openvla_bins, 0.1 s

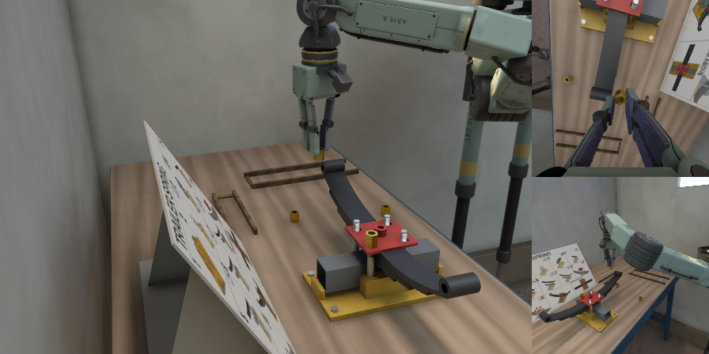R 98 -66 957, 2 92 39, -89 19 -41, 17. Base. Camera 515, -3 -92 -39

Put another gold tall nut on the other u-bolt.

140 135 113 127 105 118 17 128 128 128
